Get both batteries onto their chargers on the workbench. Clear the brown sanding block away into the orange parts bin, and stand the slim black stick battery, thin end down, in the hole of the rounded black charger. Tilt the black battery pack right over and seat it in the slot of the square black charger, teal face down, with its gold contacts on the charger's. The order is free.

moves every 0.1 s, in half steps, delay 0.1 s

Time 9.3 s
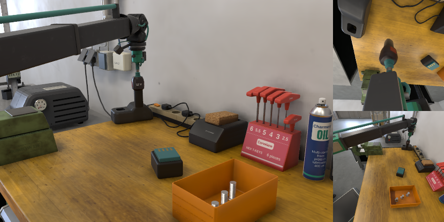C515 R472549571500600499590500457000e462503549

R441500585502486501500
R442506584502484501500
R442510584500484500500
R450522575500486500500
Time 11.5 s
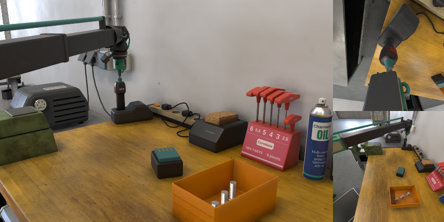C515 R453562600498600503596503474000e447514574

R500510500
R500510500
R500510500
R500510500
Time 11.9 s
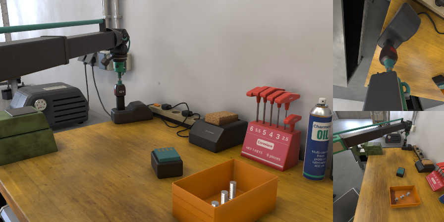C515 R453564600498600503596503474000e447516574

R500510500
R500510500
R500510500
R500510500
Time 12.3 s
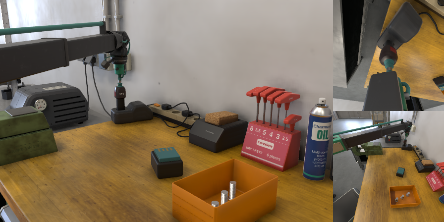C515 R453566600498600503596503474000e447519574

R500510500
R500510500
R500510500
R500512500
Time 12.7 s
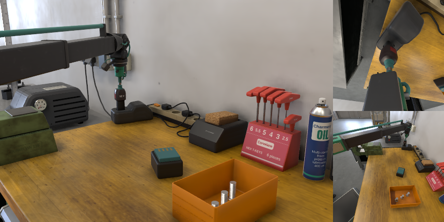C515 R453569600498600503596503474000e447521574

R500512500
R500510500
R500510500
R500510500
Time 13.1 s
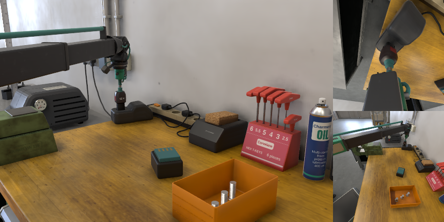C515 R453571600498600503596503474000e447523574

hold
R500504500
hold
R500500500
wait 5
R500500500500500500530
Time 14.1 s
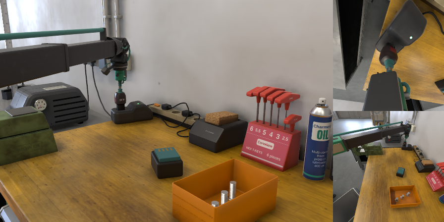C515 R453572600498600503596503474000e447524574

hold
hold
hold
hold
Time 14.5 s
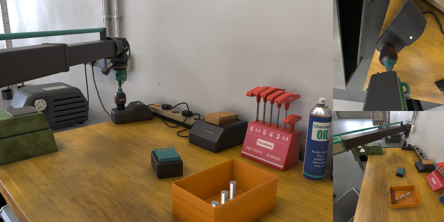C515 R453572600498600503596503474040e447524574

hold
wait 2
R502486501
R507470497500502500500
R522460486500508500500
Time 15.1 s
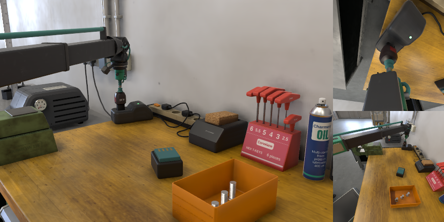C515 R454569600498600503596503473040e447521574

R539460471500514500500
R564470457500520500500
R585482445498526499500
R595494437497530500500
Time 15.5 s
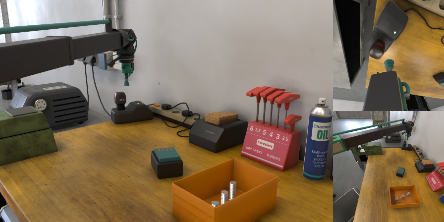C515 R466563591499600503592503460040e458515566

R596496435497530500500
R596498435500530500500
R595496437500530500500
R595498437498530499500
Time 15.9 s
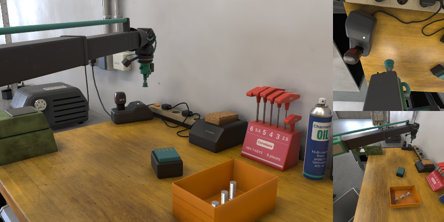C515 R486562578499600503581503441040e476515554

R597496438498530499500
R598498437498530499500
R595496437497530500500
R593498436497530500500
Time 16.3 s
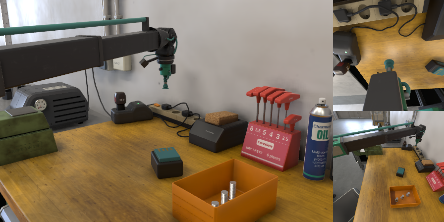C515 R506562565499600502566502425040e494514543

R596496435500530500500
R595496437500530500500
R596496435498530499500
R592498438498530499500
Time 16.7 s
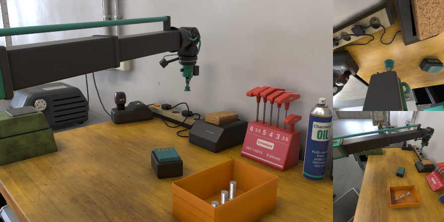C515 R526561552500600501548501412040e511513531

R596498435498530499500
R590504441498530499500
R577512449497526500500
R558516462499520502500
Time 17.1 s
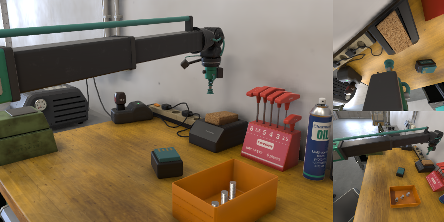C515 R544562539500600500529500404040e528514520

R536516476500512500500
R514510490501506498500
hold
hold
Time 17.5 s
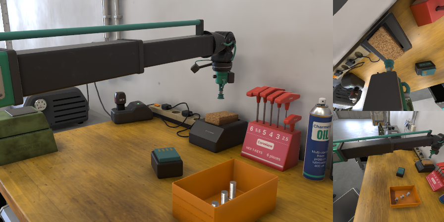C515 R549564536500600500523500403040e533516517

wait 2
R503512502499500502460
R507526505497500505500
R510546510494500505500
R512554511494500505500
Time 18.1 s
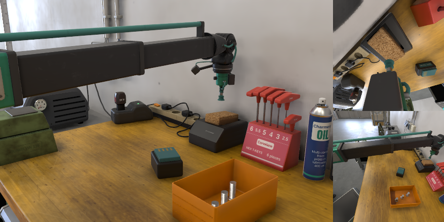C515 R550568537498600499523499403040e535521519

R507550507497500505500
R505534503498500503500
R502522501
R500514500
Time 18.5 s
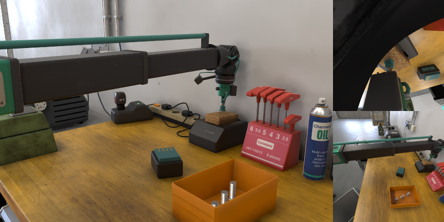C515 R552577538495600496523497403000e537528521

hold
hold
hold
R498488499
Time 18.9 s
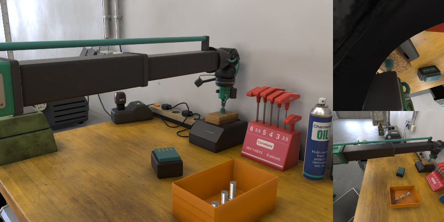C515 R551578538495600496523497403000e537529521

R495472497
R480458483500498500500
R463450469501496498500
R443456453501494498500
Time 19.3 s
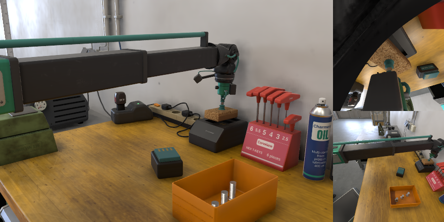C515 R549572536495600496524497403000e533522518

R427464440501492498500
R427474430500490500500
R437478422500490500500
R459488413503490500500
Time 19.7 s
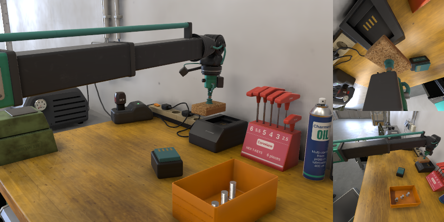C515 R535565523497600496530498405000e519517503

R474496401503490500500
R484500394501492498500
R491500394501492498500
R492502392500490500500
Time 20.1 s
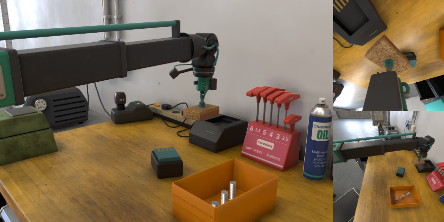C515 R529564502498600498536499407000e513516482

R492502392500490500500
R491502391501492498500
R492502389501492498500
R492502389501490498500
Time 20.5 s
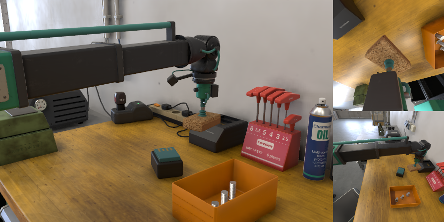C515 R528564479499600499542500409000e510517460

R492502392501490498500
R492502397501492498500
R494502408500492500500
R496502429500494500500
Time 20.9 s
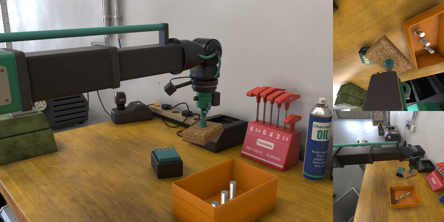C515 R526565457500600500548500412000e506517439

R496500456
R498500479498498499500
hold
hold
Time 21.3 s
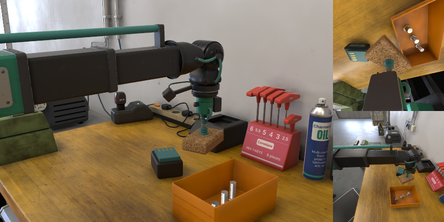C515 R525565448500600500550500414000e505517434

hold
hold
R505502489
R511504474
R523508450
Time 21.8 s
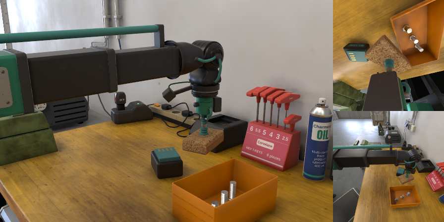C515 R526565447500600499550499414000e506518432

R532514430
R534518419
R536524418
R530536433
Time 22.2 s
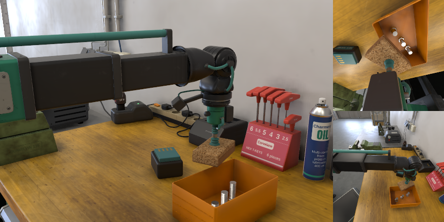C515 R532568432500600500550500414000e512521417

R521546456
R510552478
R504550491
R501540498
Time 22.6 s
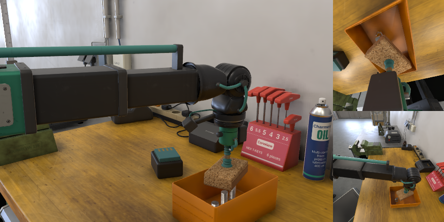C515 R536578424500600500550500414000e514530412

R500526500
R499516502
R499508502500500500530
hold
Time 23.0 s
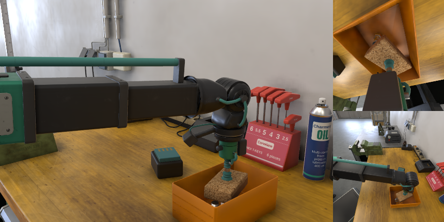C515 R536583424500600499550500414000e514533412

hold
hold
hold
R500500500
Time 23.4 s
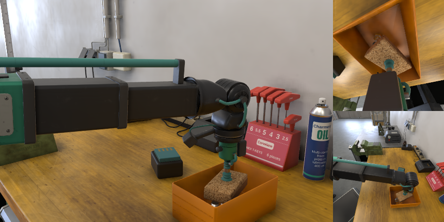C515 R536584424500600499550500414040e514533412

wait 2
R500486500
R498472503
R487462518500502500500
R476460537500506500500
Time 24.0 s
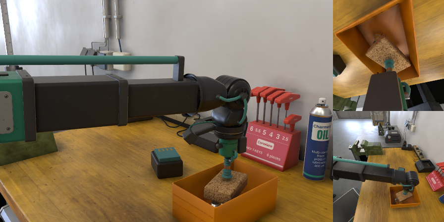C515 R536580425500600499550500413040e513529414

R463470560500510500500
R451482578500512500500
R443492589500512500500
R440496593502512501500
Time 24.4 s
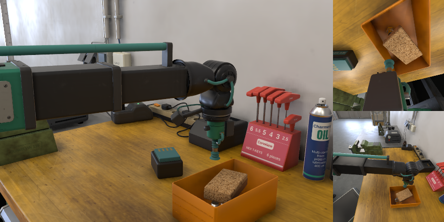C515 R527574438500600499544499410040e505525427

R444498590502514501500
R442498594500514500500
R443496592500514500500
R441498591501514498500
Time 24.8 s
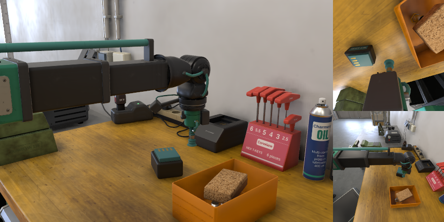C515 R515574457500600499535499406040e495525444

R447504583503512500500
R453512574502512501500
R467516555
R479516534500506500500
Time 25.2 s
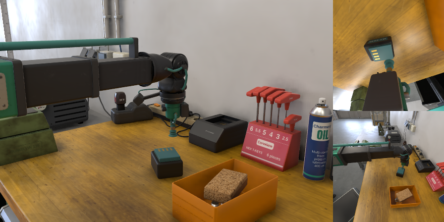C515 R505575474500600500526500404040e487526457

R491510513
hold
hold
R500500500
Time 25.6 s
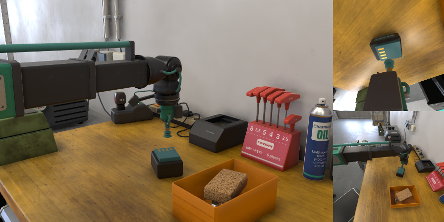C515 R503577477500600500525500403040e486528458

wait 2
R500510500500500500460
R500524500
R500538500
R500544500
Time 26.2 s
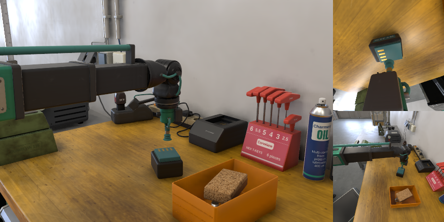C515 R503581477500600500525500403000e486532459

R498540499
R500530500
R500518500
R500512500
